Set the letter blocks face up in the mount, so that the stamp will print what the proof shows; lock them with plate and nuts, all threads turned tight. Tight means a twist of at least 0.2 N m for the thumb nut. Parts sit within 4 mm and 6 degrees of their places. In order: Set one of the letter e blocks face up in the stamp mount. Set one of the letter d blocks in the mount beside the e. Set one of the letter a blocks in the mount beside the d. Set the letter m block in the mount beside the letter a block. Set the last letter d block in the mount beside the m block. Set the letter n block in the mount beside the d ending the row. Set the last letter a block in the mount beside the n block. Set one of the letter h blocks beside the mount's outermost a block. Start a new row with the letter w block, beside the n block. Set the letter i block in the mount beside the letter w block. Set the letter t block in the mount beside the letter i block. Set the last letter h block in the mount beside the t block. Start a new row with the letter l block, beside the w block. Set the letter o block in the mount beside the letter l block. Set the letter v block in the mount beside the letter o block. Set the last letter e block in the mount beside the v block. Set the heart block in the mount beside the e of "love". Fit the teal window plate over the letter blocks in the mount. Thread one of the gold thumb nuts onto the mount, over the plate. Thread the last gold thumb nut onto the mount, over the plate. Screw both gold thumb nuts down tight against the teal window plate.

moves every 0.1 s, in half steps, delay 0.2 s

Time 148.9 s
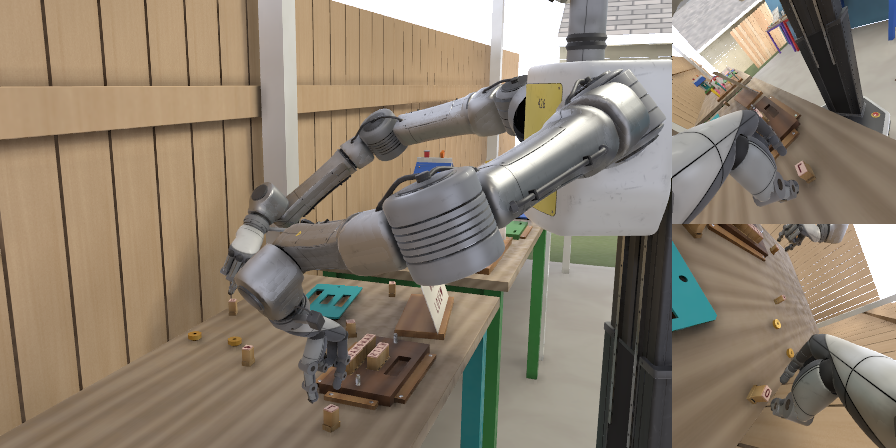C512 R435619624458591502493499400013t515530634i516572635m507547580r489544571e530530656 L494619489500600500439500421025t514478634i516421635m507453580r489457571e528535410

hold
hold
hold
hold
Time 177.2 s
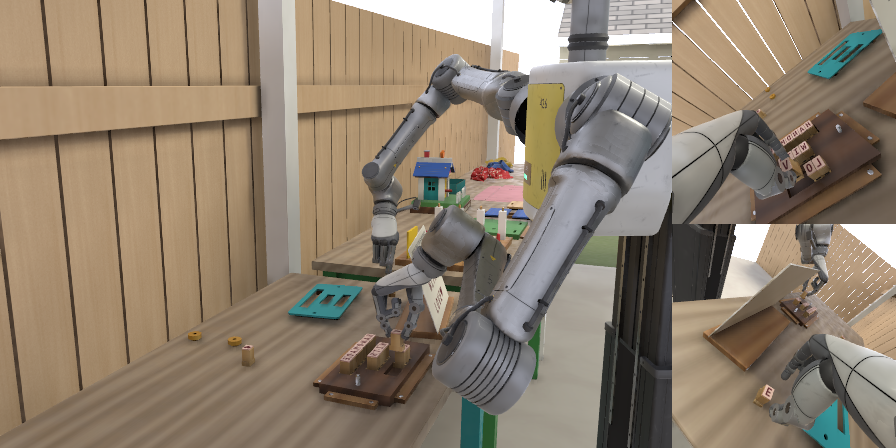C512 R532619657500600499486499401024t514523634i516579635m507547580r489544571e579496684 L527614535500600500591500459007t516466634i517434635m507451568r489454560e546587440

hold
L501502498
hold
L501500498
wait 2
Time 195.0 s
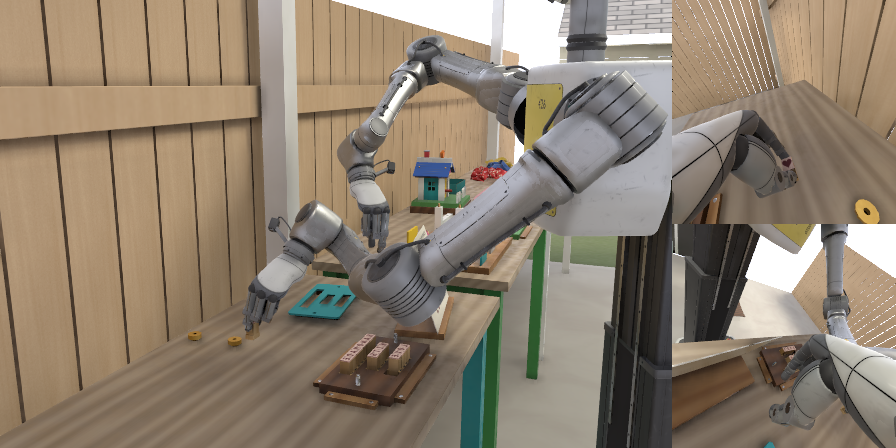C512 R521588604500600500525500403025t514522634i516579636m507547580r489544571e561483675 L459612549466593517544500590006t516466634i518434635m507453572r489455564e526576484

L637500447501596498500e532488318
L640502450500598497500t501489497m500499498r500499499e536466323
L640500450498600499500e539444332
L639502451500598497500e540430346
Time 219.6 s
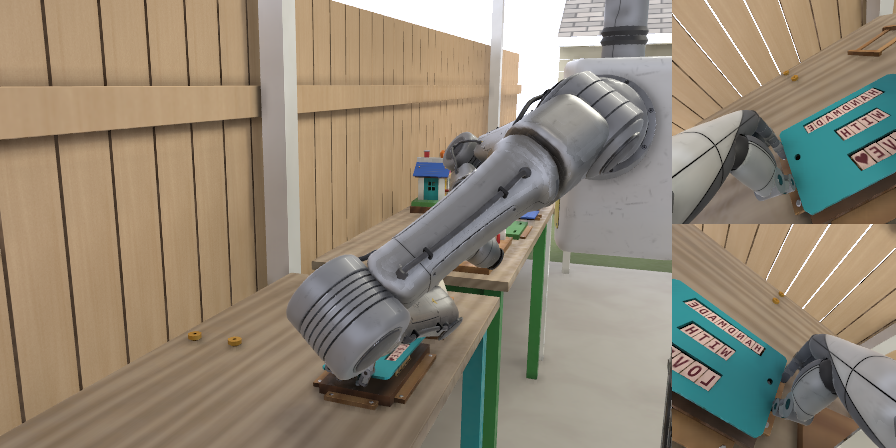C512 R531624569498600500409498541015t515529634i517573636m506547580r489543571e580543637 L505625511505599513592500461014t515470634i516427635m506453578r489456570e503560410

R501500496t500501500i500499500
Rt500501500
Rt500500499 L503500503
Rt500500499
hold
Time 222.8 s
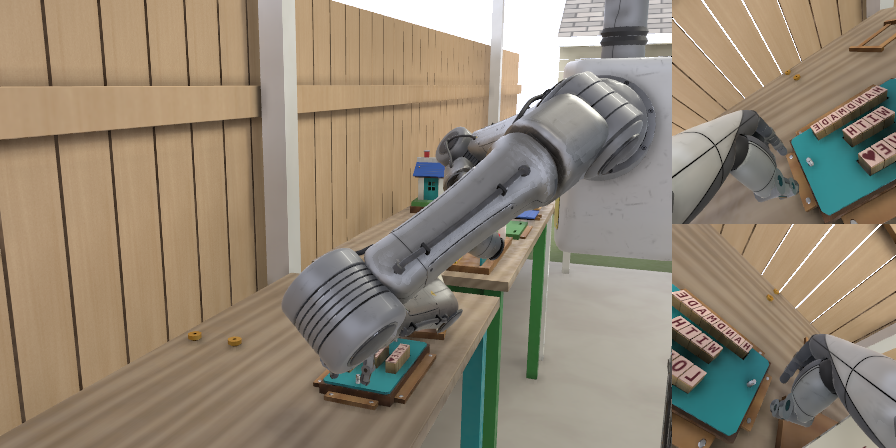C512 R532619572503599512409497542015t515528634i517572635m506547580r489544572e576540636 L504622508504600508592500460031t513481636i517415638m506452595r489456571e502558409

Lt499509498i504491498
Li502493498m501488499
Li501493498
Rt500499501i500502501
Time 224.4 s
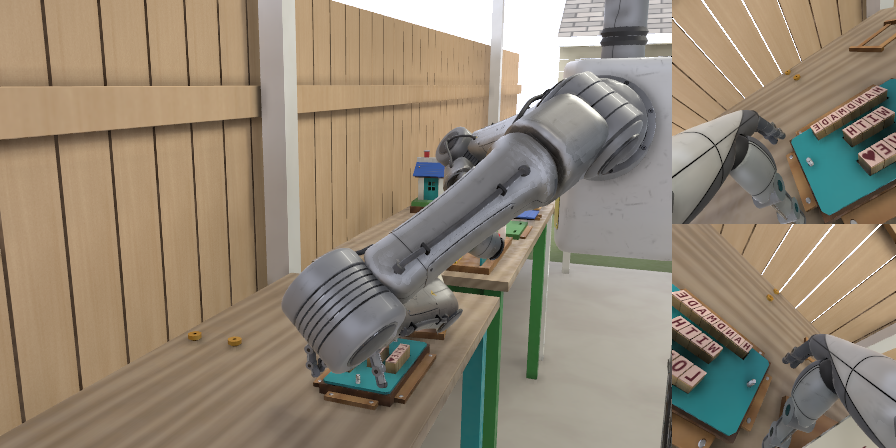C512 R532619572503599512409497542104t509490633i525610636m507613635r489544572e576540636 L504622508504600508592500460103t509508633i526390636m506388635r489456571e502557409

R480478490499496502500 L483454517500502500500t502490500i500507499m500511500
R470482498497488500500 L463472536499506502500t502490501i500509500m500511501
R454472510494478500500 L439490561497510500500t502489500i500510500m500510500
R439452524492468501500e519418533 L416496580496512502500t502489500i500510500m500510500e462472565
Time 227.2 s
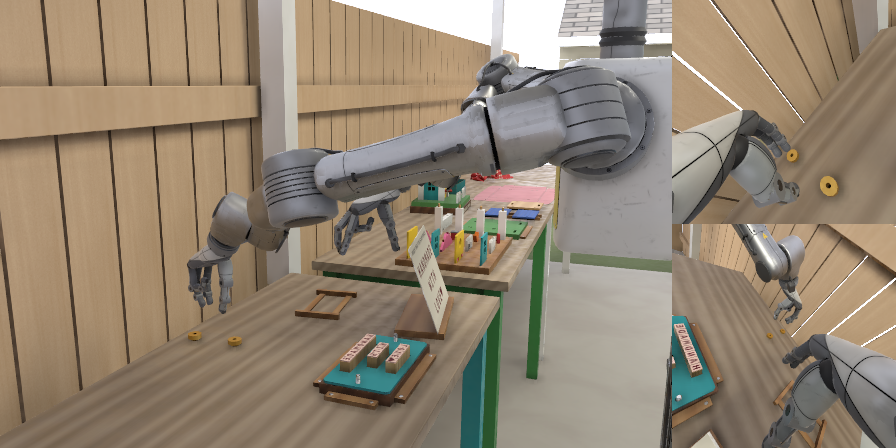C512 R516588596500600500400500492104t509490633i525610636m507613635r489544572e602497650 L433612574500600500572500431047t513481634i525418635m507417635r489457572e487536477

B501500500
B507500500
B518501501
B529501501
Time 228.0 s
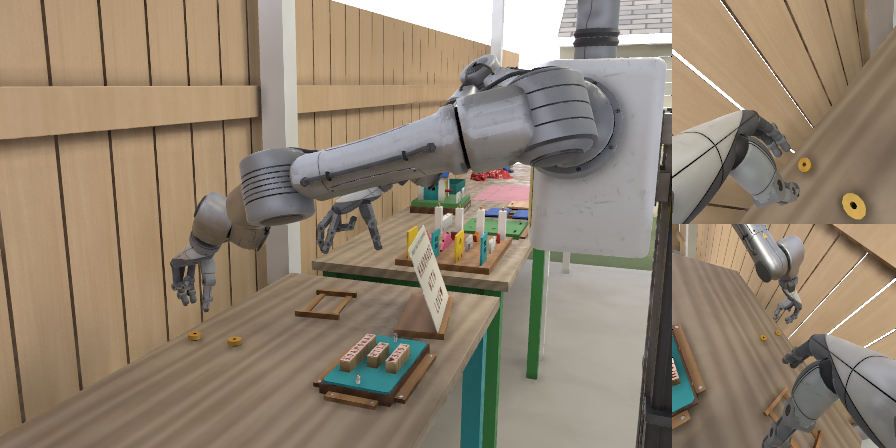C512 R504588600500600500400500491104t509490633i525610636m507613635r489544572e592497654 L421612577500600500572500431047t513481634i525418635m507417635r489457572e478536481

hold
hold
hold
hold
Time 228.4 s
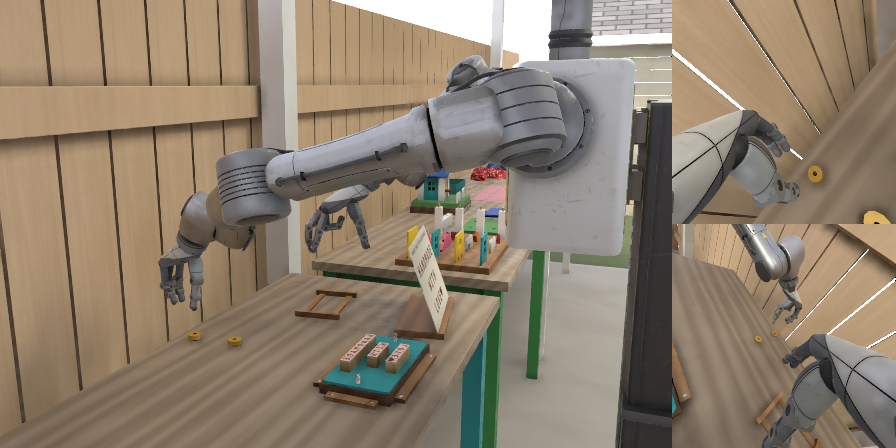C512 R501588602500600500400499491104t509490633i525610636m507613635r489544572e586497657 L417611579499600500572501431047t513481634i525418635m507417635r489457572e471536482

hold
hold
hold
L507494495500500500500
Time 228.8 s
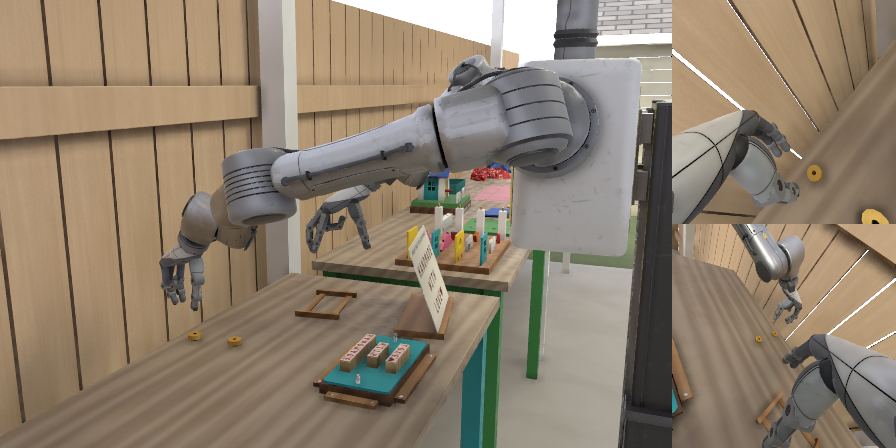C512 R500588602500600500400500491104t509490633i525610636m507613635r489544572e586497656 L417612579500600500572500431047t513481634i525418635m507417635r489457572e472536483

hold
hold
L501502498
L500508500
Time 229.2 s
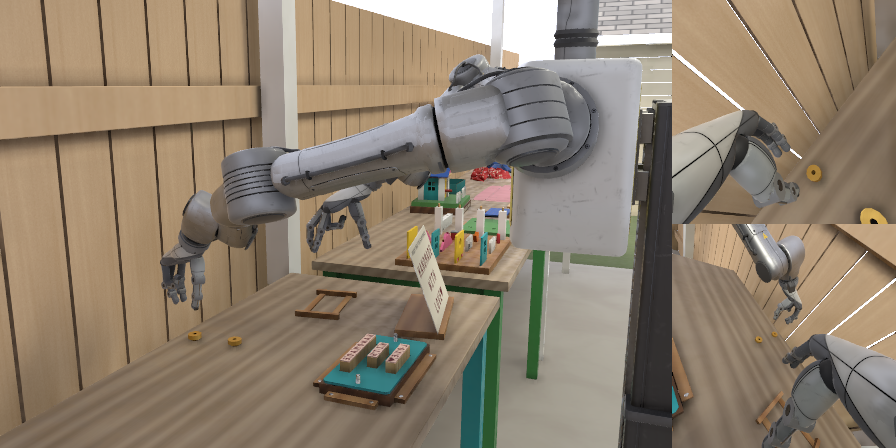C512 R501588602499600500400499491104t509490633i525610636m507613635r489544572e586497656 L418611579500600500572500431047t513481634i525418635m507417635r489457572e471536483

L502530501
L502548501
L502548501
L502532501
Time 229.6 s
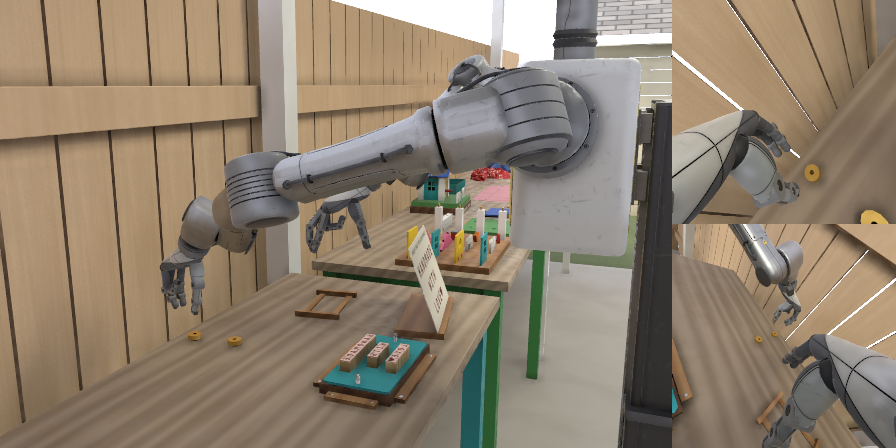C512 R500588602500600500400500491104t509490633i525610636m507613635r489544572e586497656 L417616580500600500572500431047t513481634i525418635m507417635r489457572e472538484

L501516498
hold
hold
hold
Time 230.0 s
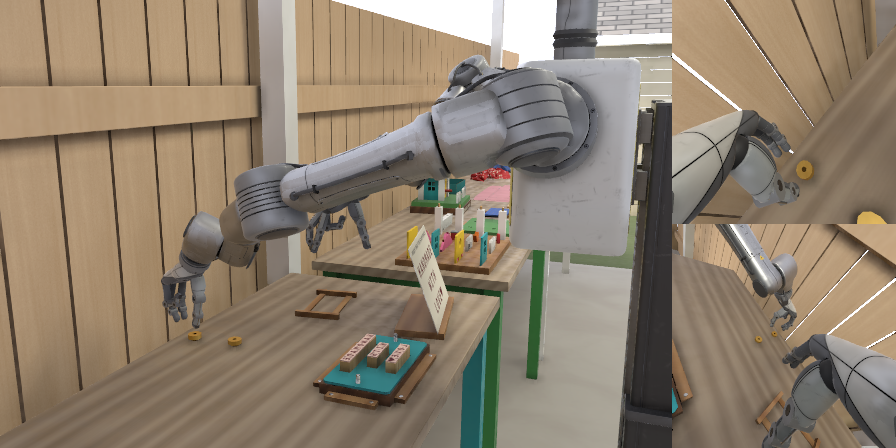C512 R500588602500600500400500491104t509490633i525610636m507613635r489544572e586497656 L417622580500600500572500431047t513481634i525418635m507417635r489457572e476543488

hold
L506506500t500498500i500502500m500502500
L507516504t500496500m500501500
L511532509t501491499i500504500m500503500r500500498
L512540513t500499500i500501500m500501500r500500499
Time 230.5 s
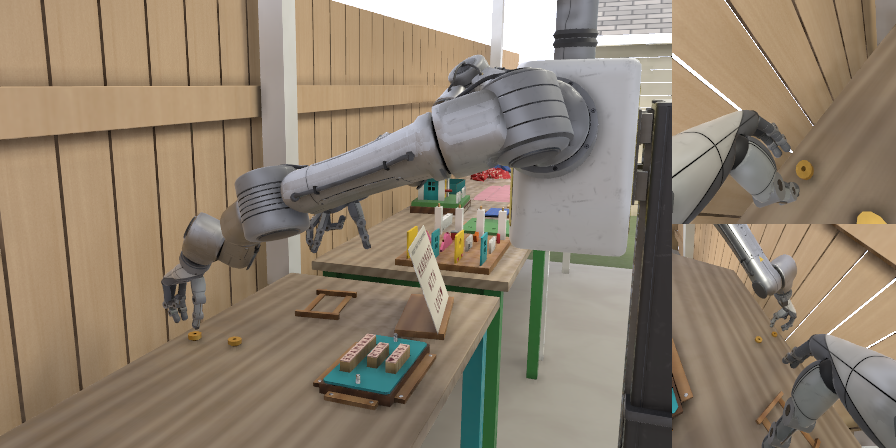C512 R500588602500600500400500491104t509490633i525610636m507613635r489544572e586497656 L417623581500600500572500431045t514480634i525419635m507418635r489457572e476543488

L509538508i500499500r500500501
L504526501r500500501
L503510497
Lt500501500
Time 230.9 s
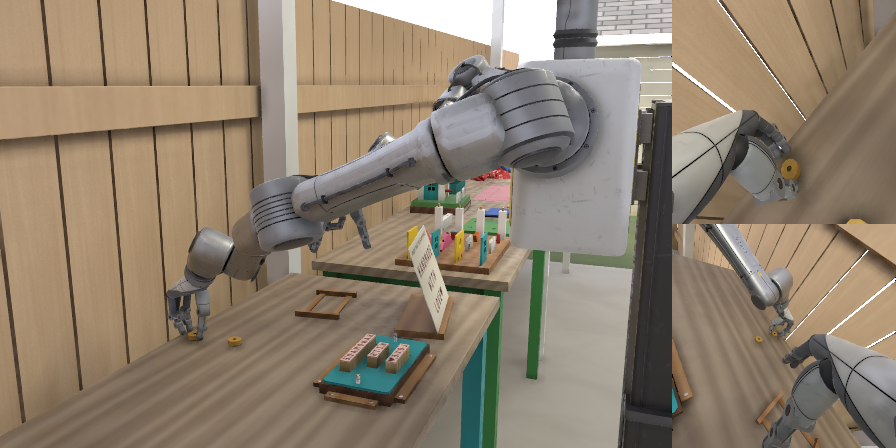C512 R500588602500600500400500491104t509490633i525610636m507613635r489544572e586497656 L419632583500600500572500431042t514478634i525420635m507420635r489457571e481549495

hold
Lt500501500
Rt501504501i500501500m500498500 Lt500498500i500502500m500501500
Rt501508501i500497500m500495500 Lt501495500i500505500m500505500
Rt502510501i500493500m500492500
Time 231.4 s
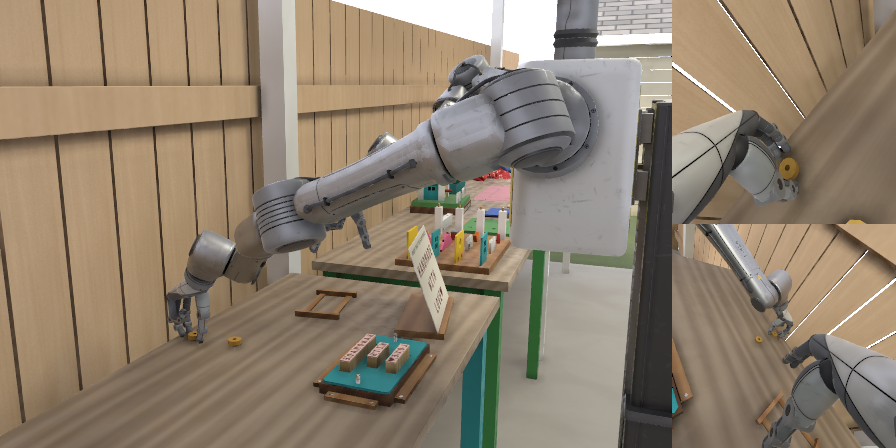C512 R500588602500600500400500491104t509490633i525610636m507613635r489544572e586497656 L418632583500600500572500431042t514478634i525420635m507420635r489457571e481550495

Rt502510500i500491500m500490500 Lt501495500i500505500m500505500
Rt502510500i500491500m500490500 Lt501496500i500505500m500505500
Rt502510500i500490500m500489500 Lt501495500i500505500m500505500
Rt502510500i500490500m500489500 Lt501495500i500505500m500505500
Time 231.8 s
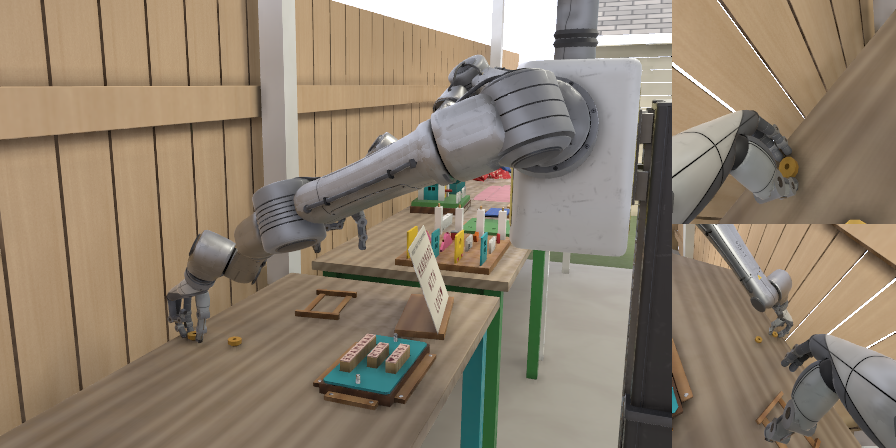C512 R500588602500600500400500491080t511504634i525600636m507601635r489544572e586497656 L419632583500600500572500431031t515473634i526426635m507426635r489457571e481550495

Rt502510500i500490500m500489500 Lt501495500i500505500m500505500
Rt501509500i500490500m500490500 Lt500499500i500506500m500505500
Rt500501500i500499500m500499500r500500499 Lt500497500i500502500m500501500
Rt500506499i500497499m500497499r500500498 Lt501491498i499503499m500502499r500500499
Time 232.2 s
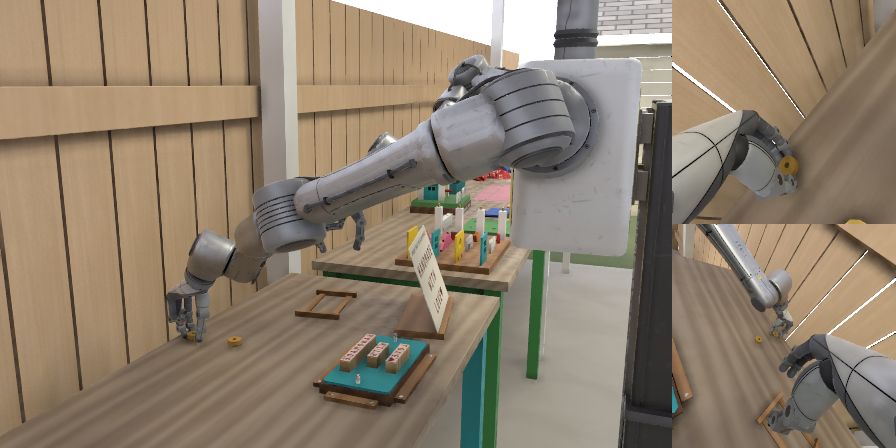C512 R500588602500600500400500491057t513515634i525589636m507588635r489544572e586497656 L418632583500600500572500431024t515471635i526431636m507431636r489457571e481549495

Rt500500499i500497500m500497500r500500499 Lt502485496i499504498m500503498r500500497
Ri500499500m500499500 Lt502483495i499507497m500506497r500500497
Rt500505500i500497500m500497500r500500499 Lt501485496r500500497
Rt500500501i500499500m500499500r500500501 L504496495t501485496i499509497m500507497r500500497
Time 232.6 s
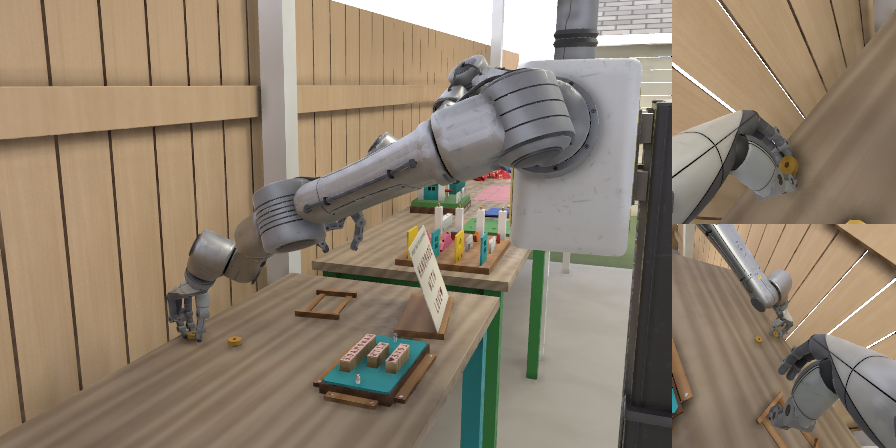C512 R500588602500600500400500491049t513518633i525584636m507584635r489544570e586497656 L418632583500600500572500431022t515469634i526431635m507432635r489457569e481550495

Rt500505500i500496500m500497500r500499500 L504484495t501487497i499508498m500506498r500500497
Rt500498500i500499500m500500501r500500501 L502464494t501489497m500505498r500500497
L504428493500502500500t501489498i499507499m500504499r500499497e469456475
R501496496i500501500m500501500 L512404489501504498500t501489497m499505498r500499497e458436460
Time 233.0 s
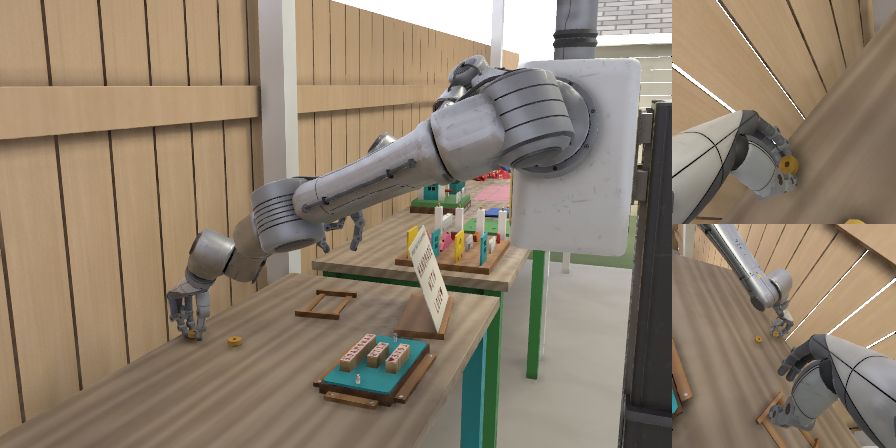C512 R500588602500600500400500491044t514522634i525581635m507582635r489543571e586497656 L419629583500600500572500431022t515469634i526431635m507432635r489457565e480548493

R495496493500496500500 L532416472501512498500t501488497r500499497
R484498488500492500500 L557444454500522500500t501487497i498508498r500499498
R455500476500480500500 L584474432500530500500t501485496i498509497m500506498
R424502462500468500500 L603490420500538497500t501485496r500498499e476482388
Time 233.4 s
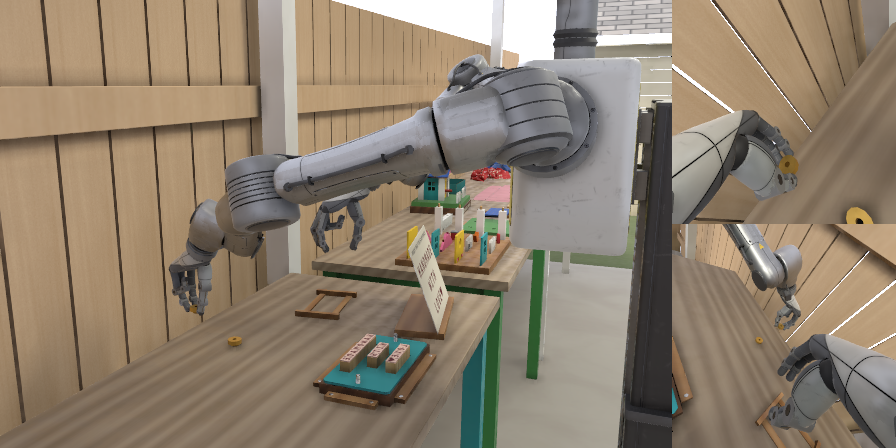C512 R500588601500600499401500489047t513519634i525582635m507583635r489543571e586497656 L423615580499600500568501427022t515469634i526431636m506432635r489455562e473539484

R398514453502458501500 L611500411500542497500t501485496e483482392
R385530446502452501500 L613500411500544497500t501485496m500506498e491480399
R382556444500448500500 L616502410500544497500t501485496e497480407
R382578444500448500500 L616502410498544496500t501485496
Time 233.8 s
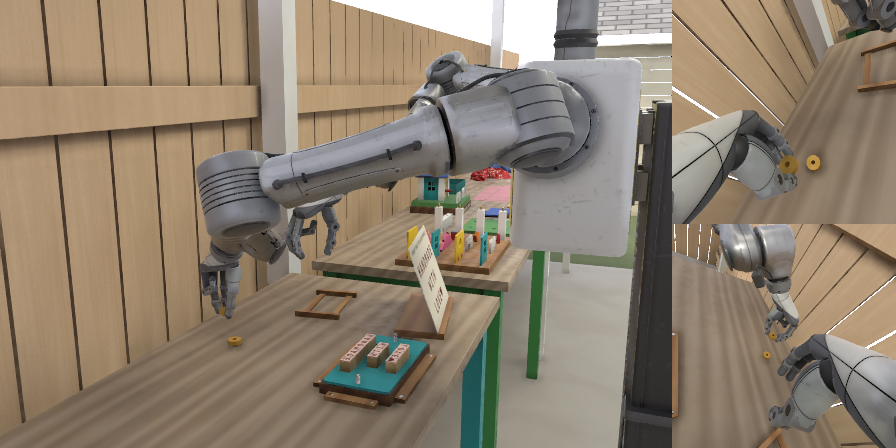C512 R483590594500600500406500466047t513519634i525582635m507583635r489543571e571495651 L443612564498600501547501412021t515469634i526431636m507433635r489453560e468535460

R379590444502450501500 L616500410498544496500t501485496
R379592447500450503500 L619502410498542496500t501485496
R389586450502454504500e373580338 L619502410498542499500t501485496
R408576456502460504500 L618500412498544499500t501485496
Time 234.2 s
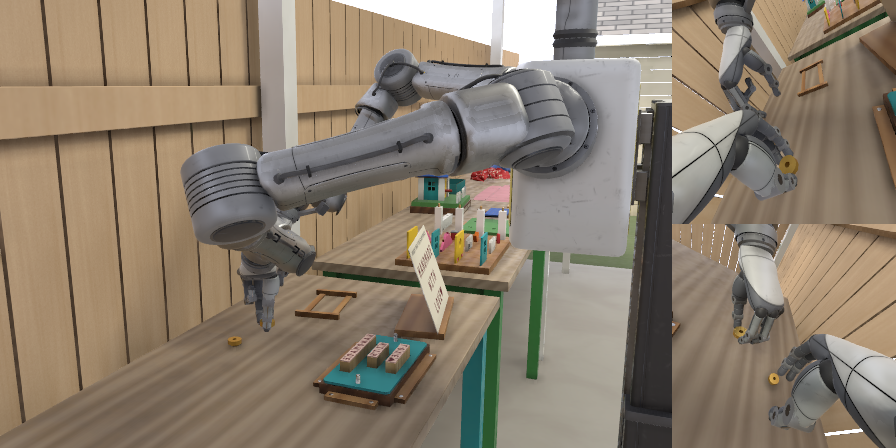C512 R457607583501600500425501434047t513519634i525582635m507583635r489543571e538495629 L466613547499600501518501402021t515469634i526431636m507433635r489453560e468532440

R446560474502474501500e463616430 L619500413498544499500t501485496e510464450
R475534486500486503500 L617500416497542497500t501485496e509466457
R496516499 L606504425497538497500t501485496e508474467
L591508436498534496500t501485496
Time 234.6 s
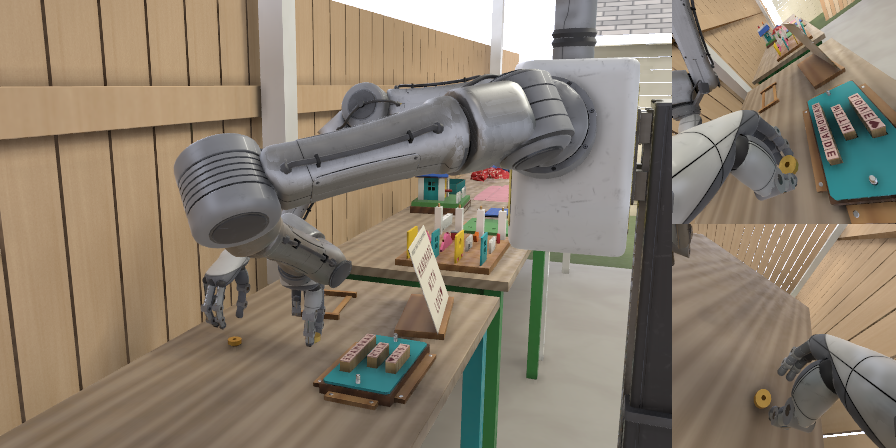C512 R440622575500600500444501417047t513519634i525582635m507583635r489544571e519515601 L492613526499600501485501401021t515469634i526431636m507433635r489453560e472526423

R504502501500500500500 L561510455500524497500t501485496
L534510477498514499500t501485496
L516506490t501487497i499508498m500505499
L507502498t500489497i499507498m500504499
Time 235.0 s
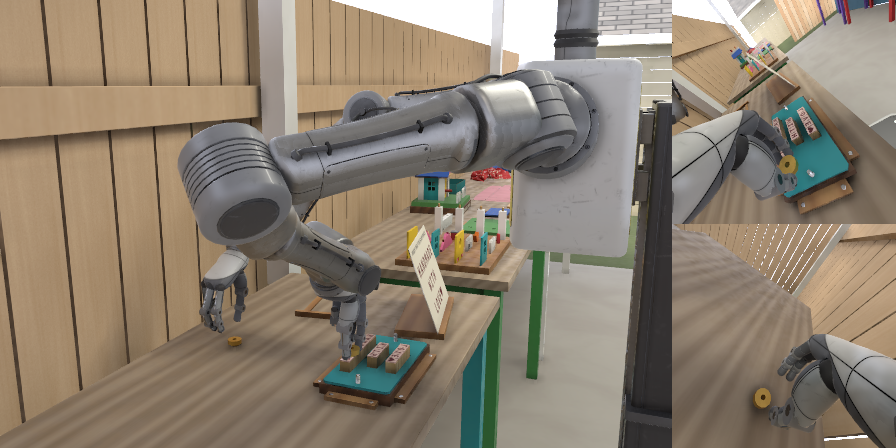C512 R440622574500600500444500417047t513519634i525582635m507583635r489544571e519517601 L506614516499600501468501405021t515469634i526431636m507433635r489453560e473525418

L504500501498500499500t500489497
R506496500 Lt500489497
L503498500t500489497
Lt500489497
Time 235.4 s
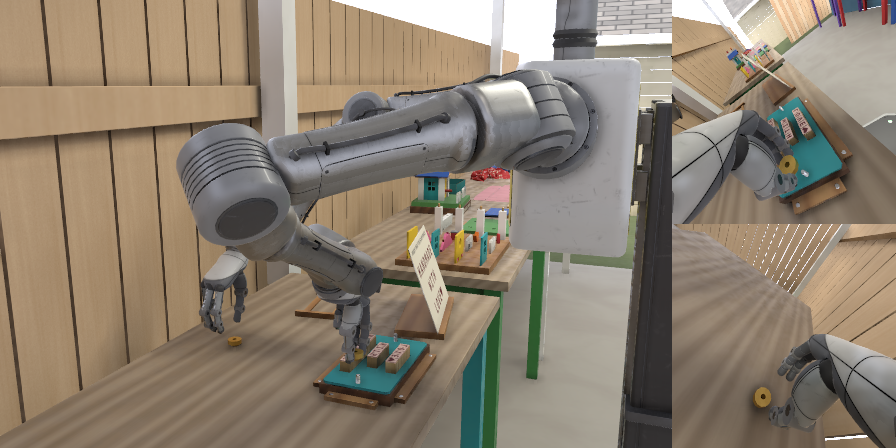C512 R440622575500600500444500417047t513519634i525582635m507583635r489544571e519517601 L506615516500600500467500406022t515470634i526431636m507432636r489453560e473525418

Lt500489497
Lt500489497
R506498502 L503498503t500489497m500504498
L503498505t500489498
Lt500489497
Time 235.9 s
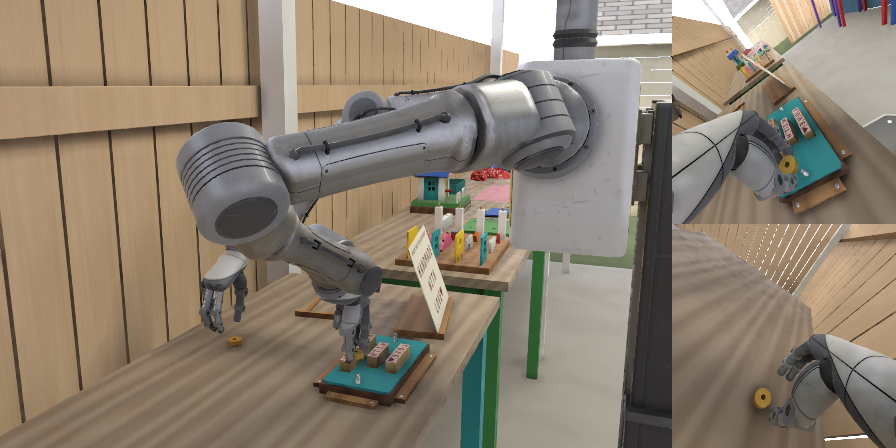C512 R440622575500600500444500417047t513519634i525582635m507583635r489544571e519517601 L506615516500600500467500406022t515470634i526431636m507432636r489453560e473525419

Lt500489497
R504498501 Lt500489497
Lt500489497
R506502500t500501500m500499500 Lt500489497
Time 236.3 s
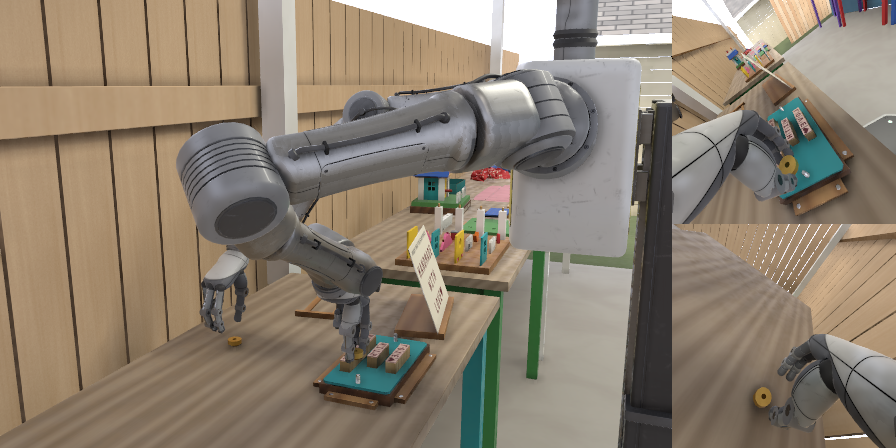C512 R440622575500600500444500417047t513519634i525582635m507583635r489544571e519517601 L506615517500600500467500406022t515470634i526431636m507433635r489453560e473525419

R508510499t500505500i500497500m500497500r500500499 Lt500489497
R513524498t500501500i500499500m500498500r500500501e506536505 Lt500489497
R517538496t500502500i500498500m500498500r500500501e511550509 Lt500489497
R517542496t500499500i501500500e512556508 Lt500489497
R510532498 Lt500489498
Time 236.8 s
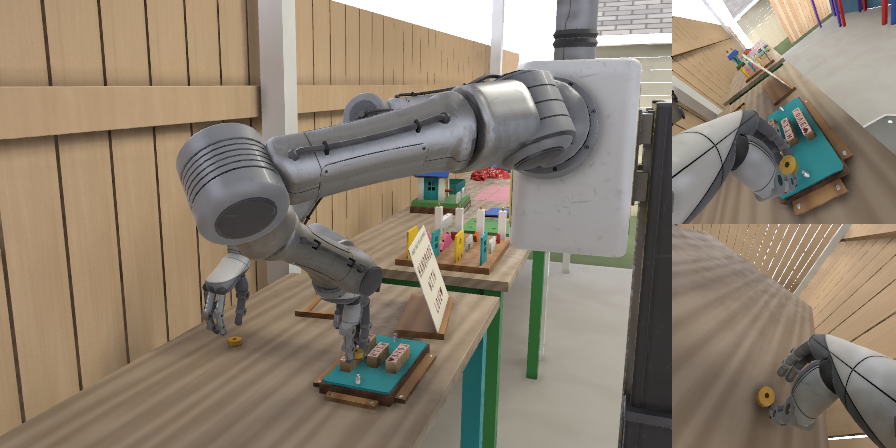C512 R441625574500600500444500417042t514522634i525580635m507581635r489543571e520519602 L506615517500600500467500406022t515470634i526431636m507433635r489453560e473525419

R506518500 Lt500489498
Rm500501500 L503500500t500489497
Ri499500500 Lt500489497
Lt500489497
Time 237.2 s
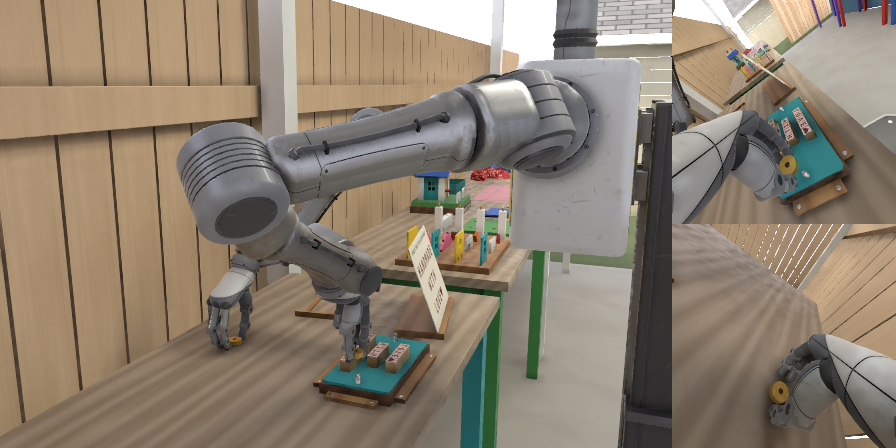C512 R443632574500600500444500417043t514521634i526580635m507580635r489544572e522527603 L506615517500600500467500406022t515470634i526431636m507433635r489453560e473525419

Lt500489497
Rt500503500i500496500m500496500 Lt500489497
Rt501504500i500495500m500495500 Lt500489497
Ri500495500m500495500 Lt500489498
Rt501503500i500495500m500495500 Lt500489498
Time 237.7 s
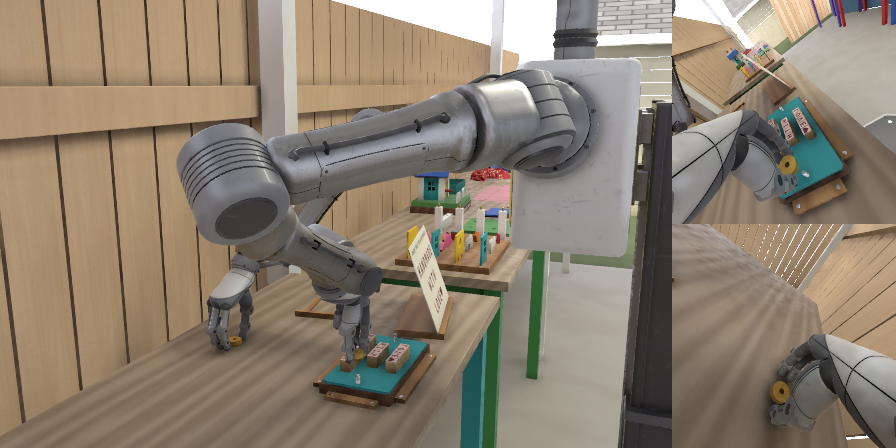C512 R443632574500600500444500417042t514522634i525579635m507580635r489544572e522527603 L506615517500600500467500406022t515470634i526431636m507433635r489453560e473525419

Rt500503500i500495500m500495500 Lt500489497
Ri500495500m500495500 Lt500489497
Rt501503500i500495500m500495500 Lt500489497
Rt501504500i500495500m500495500 Lt500489497
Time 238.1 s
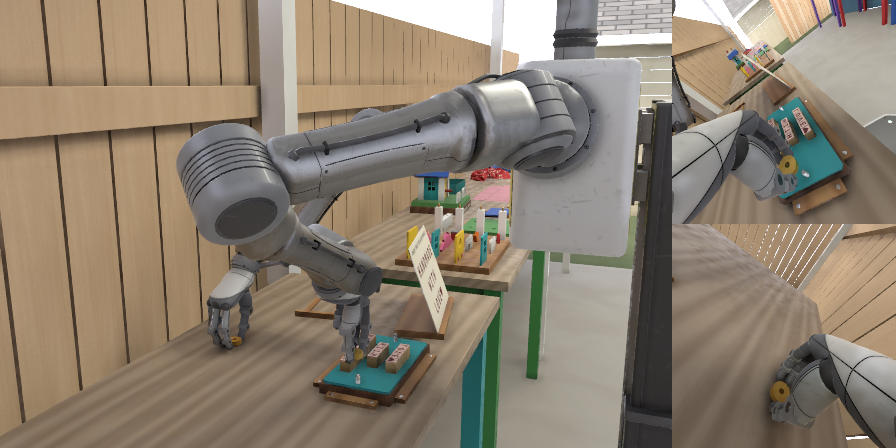C512 R443632574500600500444500417031t515526634i525573636m507573635r489544572e522527603 L506615517500600500467500406022t515470634i526431636m507433635r489453560e473525419

Ri500494500m500495500 Lt500489497
Rt500499500i500496500m500500499 Lt500489497
Rt500505499i500497499m500498499r500500499 Lt500489498
Rt501512497i499496498m500496498r500500497 Lt500489498
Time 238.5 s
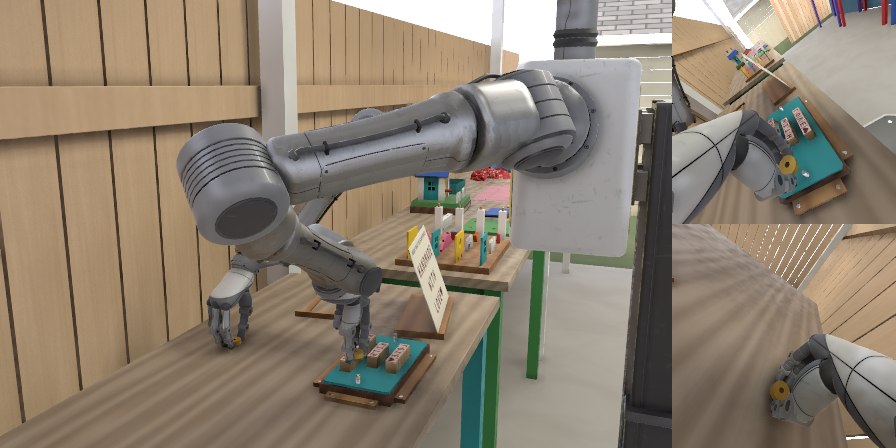C512 R443632574500600500444500417024t515528634i526568636m507567636r489544572e522527603 L506615517500600500467500406022t515470634i526431636m507433635r489453560e473525419

Rt502516496i499495497m500493497 Lt500489497
Rt501514497i499494498r500500497 Lt500489497
R504490501t501514497i499492498r500500497 L503494500t500489497
R504476501t501514497r500500497e503494508 L504490501t500489497
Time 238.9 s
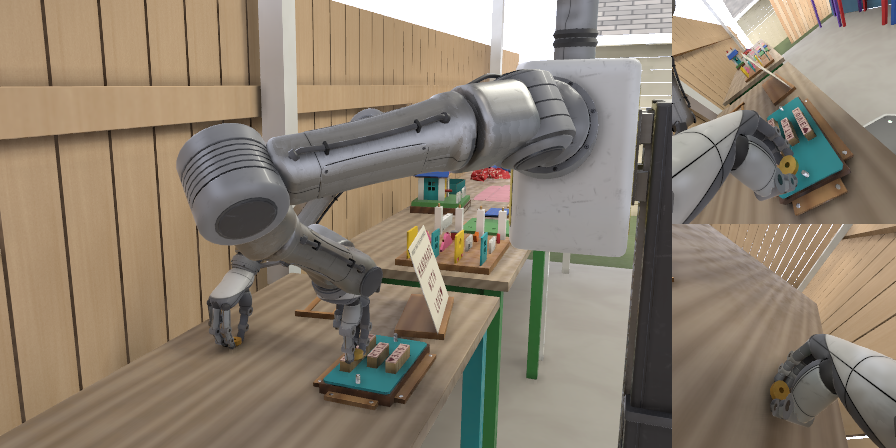C512 R443632574500600500444500417022t515529634i526567635m507567635r489544569e522527603 L506615517500600500467500406022t515470634i526431636m507433635r489453560e473525419

R504446501t501514497r500500497e504474522 L504490501t500489497
R507414501500496500500t501514497r500501497e509448532 L504496501t500489497
R520406499500480500500t501514497r500501497e511450533 L504502501t500489498
R541428496498456499500t501514497r500501497e515480529 L503508500t500489498
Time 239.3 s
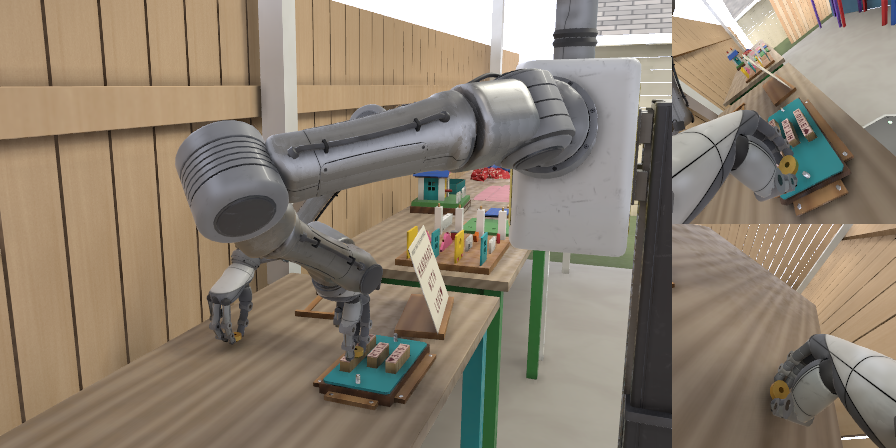C512 R443628574500600500444500417021t515529634i526567636m507566635r489544566e522523606 L506614517500600500467500406022t515470634i526431636m507433635r489453560e473524419

R566462494498430499500t501514496r500501497e508504515 L502508501t500489498
R586484493498408499500t501514496e503518503 Lt500489497
R599494491498392499500t501514496r500501499e492522488 Lt500489497
R604500491500386497500t501514497r500501499e487516475 Lt500489497
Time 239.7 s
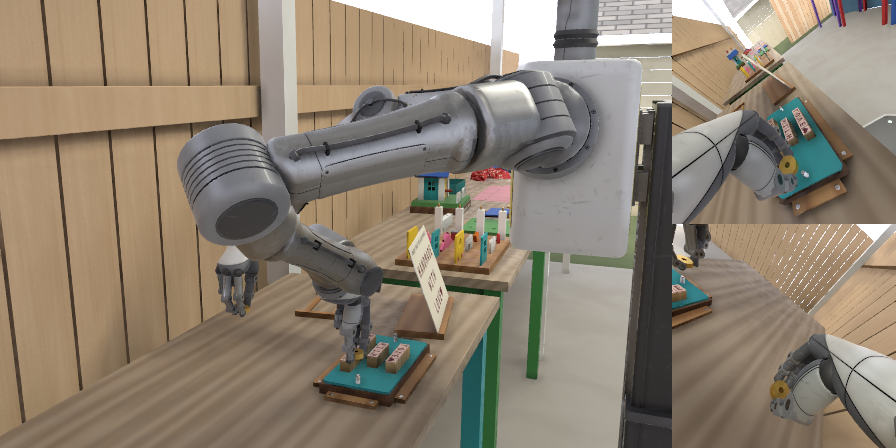C512 R450613573499600501470500405021t515529634i526567636m507566635r489545562e525515613 L506615517500600500467500405022t515470634i526431636m507433635r489453560e473525419

R605500486500384497500t501514497e485510471 Lt500489497
R605498486501384496500t501514497e481502467 Lt500489497
R606498489501382496500t501514496m499494498e478484462 Lt500489497
R606498489501384496500t501514496e475466456 Lt500489497
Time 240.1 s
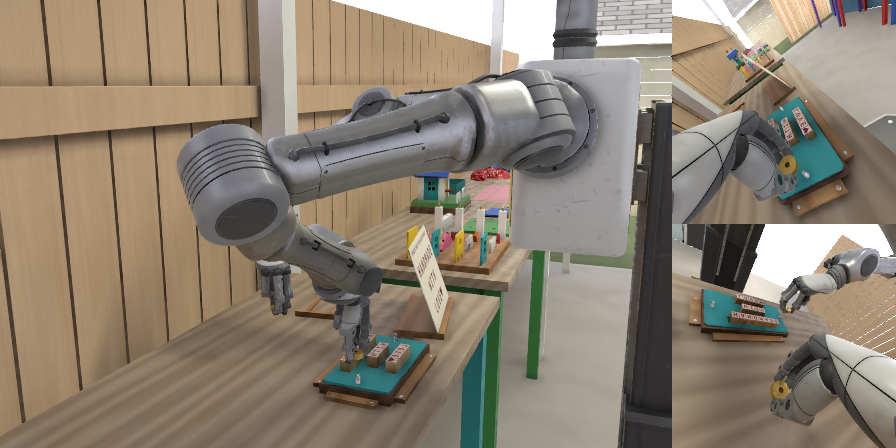C512 R470613571498600500546501411021t515529634i526567636m507566635r489546560e525516612 L506615517500600500467500406022t515470634i526431636m507433635r489453560e473525419

R604498488501384496500t501514496 Lt500489498
R606498489503384497500t501514497e482468463 Lt500489498
R606498489501384498500t501514497e485466466 Lt500489498
R606498489500384497500t501514497e483460456 Lt500489497
